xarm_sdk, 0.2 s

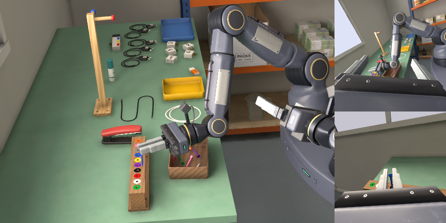R 646 -29 987, 99 10 -8, 10 -99 -2, 10. L 340 203 1196, 23 -97 -7, -89 -18 -41, 110. Camera 790 1141 1789, -16 -85 -50, -97 22 -7
right.set_servo_cartesian([646.5, -28.6, 986.8, -163.2, -85.5, -10.9])
right.set_gripper_position(78)
left.set_servo_cartesian([340.5, 202.9, 1196.1, -99.6, -65.4, -157.9])
left.set_gripper_position(850)

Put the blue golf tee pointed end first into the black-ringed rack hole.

right.set_servo_cartesian([649.4, -29.0, 985.9, -163.6, -85.4, -10.4])
right.set_gripper_position(56)
left.set_servo_cartesian([340.6, 203.0, 1196.0, -99.7, -65.3, -157.8])
